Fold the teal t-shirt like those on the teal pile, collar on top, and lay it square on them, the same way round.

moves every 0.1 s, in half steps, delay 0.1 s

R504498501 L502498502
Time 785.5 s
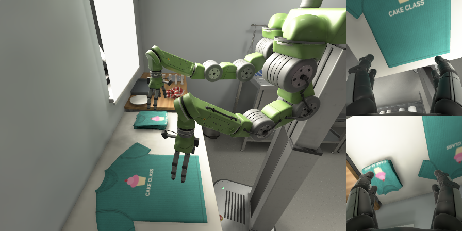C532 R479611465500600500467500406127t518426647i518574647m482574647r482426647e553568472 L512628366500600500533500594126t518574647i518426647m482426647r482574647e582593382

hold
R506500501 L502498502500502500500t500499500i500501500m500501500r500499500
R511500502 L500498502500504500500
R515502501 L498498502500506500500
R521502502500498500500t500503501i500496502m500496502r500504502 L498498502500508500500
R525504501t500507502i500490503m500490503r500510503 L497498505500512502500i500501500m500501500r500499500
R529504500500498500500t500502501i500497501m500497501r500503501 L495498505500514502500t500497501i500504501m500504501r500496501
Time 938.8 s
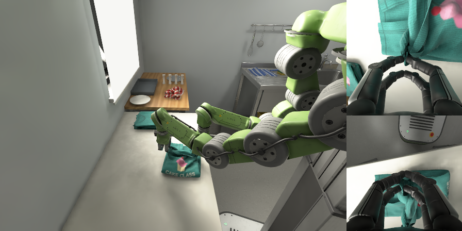C532 R539664418500600500481500402000t518497646i518506647m482504645r482487646e615612408 L491664428505596528481529406000t518509644i518493643m482495642r482505642e542601355

R508510508 L504508509
R508514508 L504514509496500501500
R506516509 L504516509496500501500
R506514507 L504512507
R505510503i500458468m500463472r500539475 L503510503498498500500t500476487i500530481m500528482r500472482
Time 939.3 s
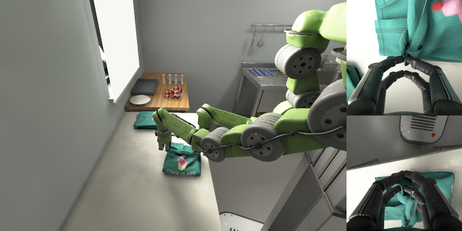C532 R541668421500600500481500402000t518497646i518506647m482504645r482487646e617613408 L491667431505597524481525405000t518509644i518493643m482495642r482505642e541597359

R503504503t500521487i500467478m500471482r500532483 L503504503t500479489i500527484m500525485r500475485
R503500505t500507495i500486492m500489494r500518494 L503498503t500480489i500525485m500524486r500477486
R503500505t500491500i500506499m500508501r500501501 L503498505t500486493i500518491m500517492r500483492
R503500505t500495500i500503499m500504501r500505500 L501498506t500497499i500503499m500502500r500499500
R503500505t500492501i500508500m500509501r500499500 L501498506t500507502i500491503m500489503r500511504
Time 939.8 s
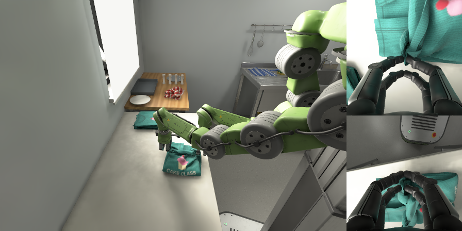C532 R541668422500600500481500402001t518491646i518508646m482510646r482488647e617613407 L492668432505597524482524405001t518510645i518493644m482494644r482506643e540595361

R501498506t500497500i500505500m500505500r500500499 L503498505i500491503m500490503
R501498506t500492500i500509500m500511499r500493499 L503498505t500512502i500485503m500487503r500513503
R501498506t500498500i500503500m500505500r500498500 L503498505t500506501i500494501m500495501r500505501
R503498505t500494500i500507500m500510499r500493500 L503498503t500510500i500493500m500492500r500507500
R503498505t500497500i500503500m500506500r500497500 L503498503t500505500i500499500m500497500r500503500
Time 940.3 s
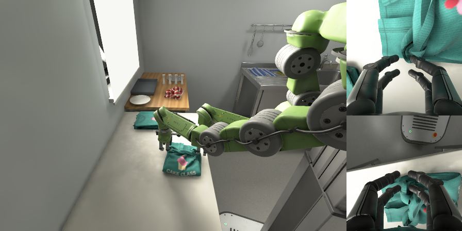C532 R542668424500600500481500402016t518484647i518516646m482519646r482484646e617613407 L492668434505597524482524405023t518520647i518481647m482483647r482518647e540594362

R503500505t500491500i500509500m500511500r500491500 L503498503t500511499i500494500m500492500r500508500
R503500503t500491500i500509500m500507500r500491500 L503498505t500509500i500494500m500494500
Rt500493500i500507500m500503500 Li500495500
R502498500
Rm500499501 Lt500501500r500501500
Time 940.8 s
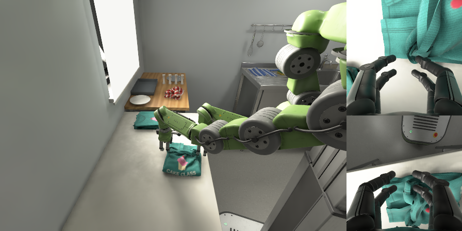C532 R542668426500600500481500402036t518474647i518526646m482528646r482474646e617613407 L492668436505597524482524405041t518532646i518474647m482474647r482526647e540593364

Rm500499501 Lt500499500
R502494500 L500494500t500498500
R503488503m500499500 L498488502t500497500
R508478507 L497478507t500497500
R510470506 L496470509t500497500
R511464502 L495462507
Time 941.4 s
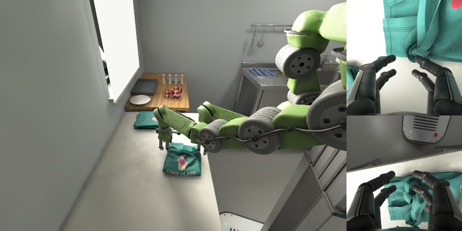C532 R543665427500600500481500402037t518473647i518526646m482527647r482473646e617612407 L492665437505597524482524405039t518528646i518474647m482474647r482526647e539591365

R510464498 L497462503
R509464496 L495464497
R508464492 L494464493
R507466486 L494464489
R507466484 L493464485
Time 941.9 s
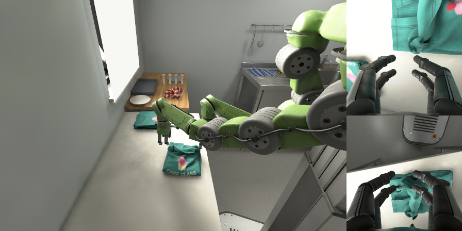C532 R545657427499600500481500402037t518473647i518526646m482527647r482473646e618610407 L490657437505597524482524405037t518527646i518474647m482474647r482526647e538591365

R505474485 L495474485
R504482489 L497482488
R503492493 L499490496
L502496498
hold
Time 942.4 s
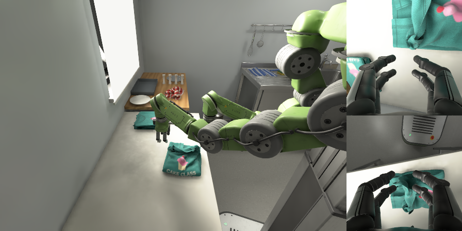C532 R546651424500600500481500402037t518473647i518526646m482527647r482473646e619608407 L489651435505597524482524405037t518527646i518474647m482474647r482526647e538591363

L502498498
hold
hold
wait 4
R499498494 L503498493i500501500r500499500
R495498489500500502500t500505499i500493499m500493499r500507499 L505498487t500496499i500507498m500507498r500493498
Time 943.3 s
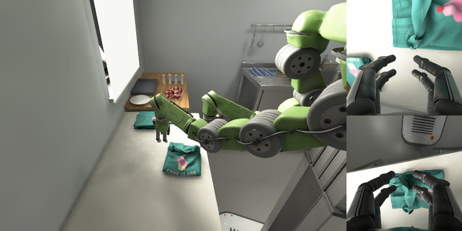C532 R546651424500600500481500402037t518473647i518526646m482527647r482473646e619608407 L489651435505597524482524405037t518527646i518474647m482474647r482526647e538591363

R491500479501500504500t500502500i500498500m500498500r500502500 L507498478t500498500i500502500m500502500r500498500
R485500470501500506500t500503499i500495499m500495499r500504499 L510498469502502500500t500497499i500505499m500505499r500495499
R480500463502500508500t500512496i500483494m500482494r500517494 L514500460t500488497i500517495m500516495r500483495
R477500460502500508500t500504501i500496501m500496501r500504501 L515502454504500499500t500497501i500504501m500503501r500496501
R475502460502500510500i500499502m500498502r500501502 L515504454t500498502i500502502m500501502r500498502
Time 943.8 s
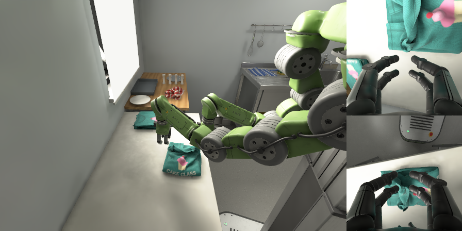C532 R542652418495600501481500402017t518482644i518515644m482515644r482484643e618609407 L491651428505597525481525405017t518518645i518485644m482485644r482515644e541597358

R475502460500500510500t500501502i500502503m500501503r500498503 L515504458502500500500t500498502i500499503m500499503r500501503
R476504464500500510500t500504501i500497501m500496501r500503501 L514504460502500500500i500503501m500503501r500497501
R476506466500500508500t500505500i500495500m500494500 L514508462t500494500i500505500m500505500r500495500
R475518469t500505500i500495500m500495500r500505500 L514518462t500495500i500505500m500505500r500495500
R473528469500500502500t500506500i500495500m500494500r500505500 L515528464t500495500i500506500m500505500r500494500
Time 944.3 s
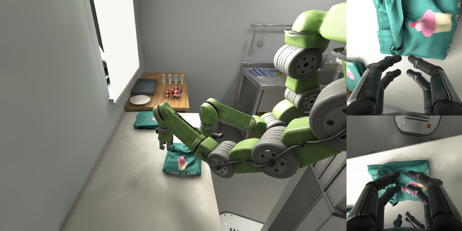C532 R535653409488599502480500402012t518486647i518513647m482512647r482485647e616612408 L494653418505596527481527406011t518514647i518487647m482486647r482513647e546605350

R476538476t500506500i500495500m500494500r500505500 L512538471t500495500i500506500m500505500r500494500
R482538485t500505500i500495500m500494500r500505500 L510542479t500495500i500506500m500505500r500494500
R492534502t500506500i500495500r500505500 L507536496t500495500m500505500
R501526514i500495500r500505500 L506528511t500496499i500506498m500505498r500494498
R506516517t500505498i500492497m500491496r500508497 L506516517t500488494i500518491m500517491r500482491
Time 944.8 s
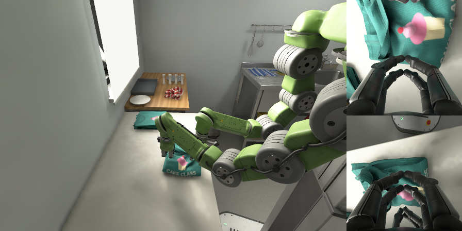C532 R530662405489599502481500402000t518494647i518508647m482506647r482492647e613615408 L496662414505596527481527406000t518507647i518494647m482492647r482506647e550610345

R507510513t500508496i500489495m500489495r500511495 L505510513t500485493i500522488m500521489r500478488
R506504507t500504498i500494498m500494498r500505498 L504502509
R503500505t500505498i500493497m500494497r500506497 L503500505t500476486i500534477m500533479r500466477
R502498510t500504498i500494497 L504500507t500472481i500540469m500539471r500460469
R503500516t500515492i500479488m500477488r500520489 L505500513
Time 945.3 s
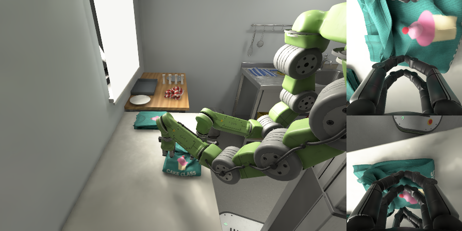C532 R531664409488599502480500402000t518495647i518507647m482505647r482493647e614615408 L497665417505596527481527406000t518505646i518496647m482494646r482504646e549609346

R505502521t500525485i500465477m500464476r500534478 L507502521
R506502527t500529480i500459469m500458468r500540470 L508502527r500461470
R507502533i500460470 L509502531
R510502535t500528481m500460469r500540471 L509502531
R509502533 L507502533
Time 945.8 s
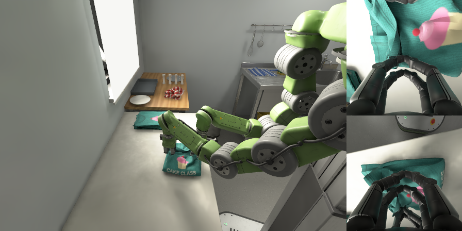C532 R532665417488599502481500402000t518496646i518505646m482503646r482494646e615615408 L499666424505596526481527406000t518505646i518495646m482494646r482503646e548606351

R509502533 L507502533
R510504535 L507502533
R510504535 L507504531
R510504535 L505504534
R511504532 L505504534
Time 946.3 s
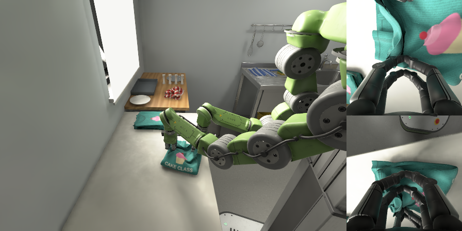C532 R534666426488599502481500402000t518496646i518505646m482503646r482494646e616615408 L500667433505596526481527406000t518505646i518495646m482494646r482503646e546602357

R511506532 L507504533
R511506532 L505504532
R510504535 L505504532
R512504534 L505502532
R511502530 L505500532
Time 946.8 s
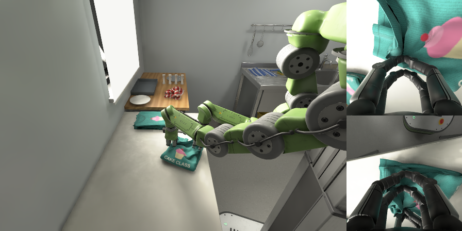C532 R536668434488599502481499402000t518496646i518505646m482503646r482494646e616615407 L501668441505596526481527406000t518505646i518495646m482494646r482503646e545596363

R510502527 L506500527
R507500523 L505500523
R506500519 L505500515
R505500511 L502498510
R503498505 L503498505
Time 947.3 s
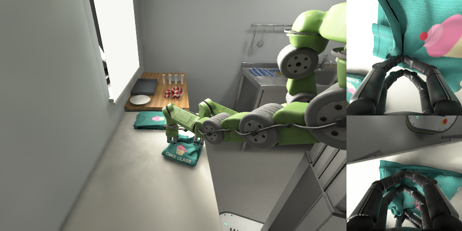C532 R538668440488599502481500402000t518496646i518505646m482503646r482494646e616615408 L502669448505596526481527406000t518505646i518495646m482494646r482503646e543589370

R503494503 L501494504
R505490503t500527482i500461471m500461470 L500488502t500474482i500539470m500538472r500462470
R509480504t500520487i500469480m500470479r500531480 L497478505t500481488i500530479m500530481r500471480
R511472506t500507496i500487493m500488493r500514493 L496470509t500493496i500512493m500513494r500489493
R511468504500500498500t500491500i500506500m500509500r500495500 L492466508t500508501i500492500m500493501r500509500
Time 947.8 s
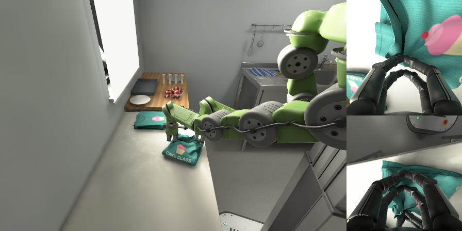C532 R539666442488599502481500402000t518496646i518506646m482503646r482494646e616615407 L501666449505596527481527406000t519505646i518496646m482494646r482504646e542586372

R512468499499500496500t500496500i500503500m500505500r500498500 L491464504t500504501i500495501m500497501r500505501
R511468495498500492500t500492501i500508501m500509501r500493501 L487466499t500508501i500491501m500491501r500509501
R510468492500500490500t500497501i500505501m500505501r500496501e487480507 L487466495t500503501i500496501m500496501r500504501e494494501
R511470485497500488500t500492500i500509500m500509500r500491500 L484468491t500507500i500492500m500492500r500508500e491500496
R513472483497500486500t500498500i500503500m500503500r500497500 L483470489t500501500i500498500m500498500r500502500
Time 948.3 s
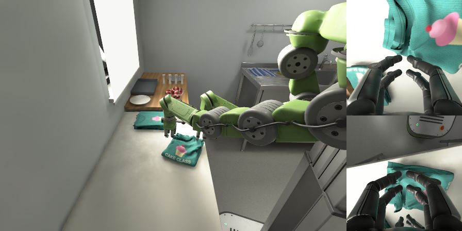C532 R542658442493600501480500402009t518488647i518512647m482512647r482488647e615612408 L498658451505596527481527406009t518513647i518488647m482487647r482513647e540584373

R509478486498500490500t500494500i500507500m500507500r500493500 L487476488t500506500i500493500m500493500r500507500
R506484490499500494500t500492500i500509500m500509500r500491500 L492484492t500508500i500491500m500491500r500509500
R505492495499500496500i500508500m500508500
hold
R502500498 L502498498
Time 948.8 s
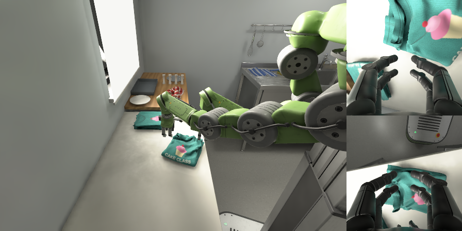C532 R544654440500600500480500402030t518477646i518523647m482523647r482477646e613609409 L495654449505596527481527406029t518523647i518477647m482477647r482523647e539584371

hold
L501496496
R499498496 L501498494 B500500499
R498498492500498500500 L500498490502498500500 B501500497
R498498490 L497498486 B501499495
R495500489500496500500 L494498483500496500500 B502499493
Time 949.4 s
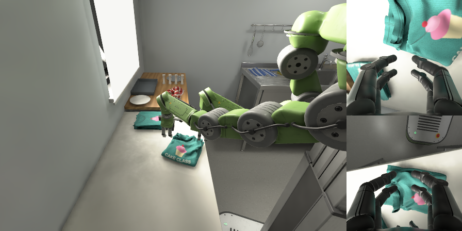C532 R544654439500600500481500402032t518476646i518524647m482524647r482476646e613609409 L495654449505596527481528406031t518523647i518476647m482476647r482524647e539586371

R493500485 L493498479 B502499491
R492498483500496500500 L493498475500496500500 B503499489
R491498479500494500500 L489498470500494500500 B503499487
R489498476500492502500 L486498466500494500500 B503499485
R488498474500494502500 L486498462500494500500 B504498483
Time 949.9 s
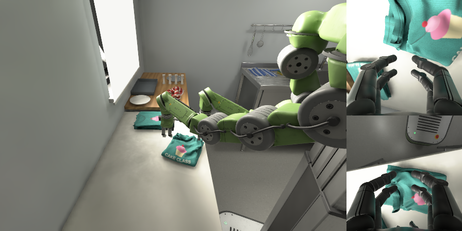C532 R544654439500600500481500402032t518476646i518524647m482524647r482476646e613609410 L495654449505596527482528406031t518523647i518476647m482476647r482524647e539590371

R488498474500494500500 L487498460500492500500 B504498482
R486498472500492500500 L485500458500492500500 B505498480
R483500471500492500500 L482500455500492500500 B505498479
R485500467500492500500 L481498451500492500500 B505498478
R484500465500490500500 L481498451500490500500 B505498477
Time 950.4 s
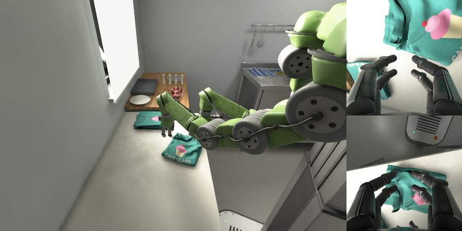C532 R544654439500600500481500402032t518476646i518524647m482524647r482476646e614609412 L495654449505596527481528406031t518523647i518476647m482476647r482524647e539596370

R484498465500490500500 L481498449500490500500 B505498476
R482498465500490500500 L480498447500490500500 B506497475
R482498465500490500500 L480500445500490500500 B506497475
R482498463498490502500 L478500447500490500500 B506497475
R482498463498490502500 L478500447498490500500 B506498475
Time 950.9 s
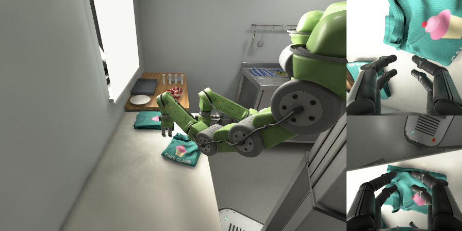C532 R544654439500600500481501402032t518476646i518524647m482524647r482476646e615610414 L495654449505596528482528406031t518523647i518476647m482476647r482524647e538603370

R482498463500490500500 L478498445498490500500 B506498474
R482500463500490500500 L480500445500490500500 B506497474
R482498463500490500500 L480500447500490500500 B505497475
R485498467498490500500 L481498451500490500500 B505497476
R483498469498490500500 L481498451500492500500 B505498477
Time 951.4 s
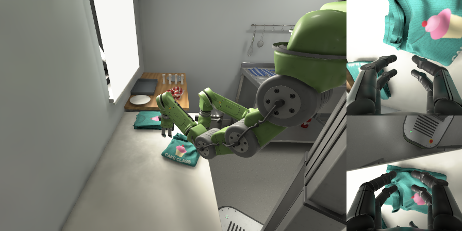C532 R544654439500600500481500402032t518476646i518524647m482524647r482476646e616610417 L495654449505596527482528406031t518523647i518476647m482476647r482524647e538608371

R483500469500490500500 L481500451500492498500 B506498477
R483500469500492500500 L482500455498492498500 B505498478
R485498470500492502500 L483498459498492500500 B505498479
R488498472500492502500 L485498460500492500500 B504498481
R490498473500494500500 L488500462500492500500 B504498483
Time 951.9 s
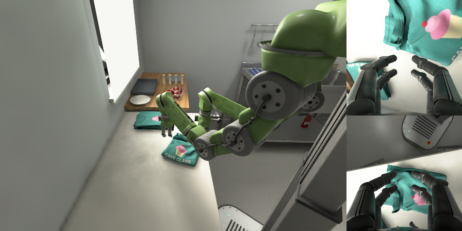C532 R544654439500600500481500402032t518476646i518524647m482524647r482476646e616610418 L495654449505596527481527406031t518523647i518476647m482476647r482524647e538610372

R489498478500494500500 L486498466500494500500 B503498485
R490498482498494500500 L489500470500496500500 B503499486
R492500481 L491498475500496500500 B503499487
R494500483500496500500 L493500479500496500500 B503499489
R495500489 L494498483500496500500 B502499492
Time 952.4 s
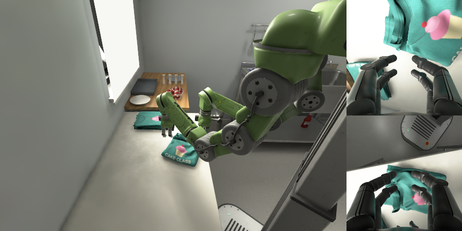C532 R544654439500600500480500402032t518476646i518524647m482524647r482476646e616610419 L495654449506596527481528406031t518523647i518476647m482476647r482524647e538612373

R496498493 L497498486 B501500494
R499498494500498500500 L498498490 B501500496
hold
hold
hold
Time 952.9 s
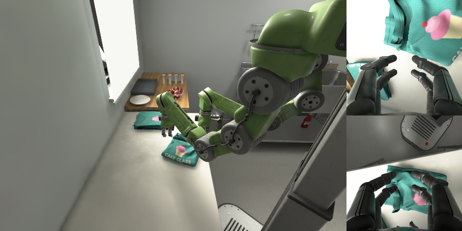C532 R544654439500600500480500402032t518476646i518524647m482524647r482476646e616610420 L495654449506596527481528406031t518523647i518476647m482476647r482524647e538613373

L503500495498502500500i500501500m500501500r500499500
R504500501500502500500t500499500i500501500m500501500r500499500 L506500490496504501500t500498500i500503500m500503500r500497500
R505500503500504500500 L510504481495506503500t500496498i500506498m500506498r500494498
R508500507500506500500t500498500i500502500m500502500r500498500 L515506474491508504500t500497500i500503500m500502500r500497500
R508502508500506500500r500499500 L518510469489512505500t500496499i500506498m500505498r500494498
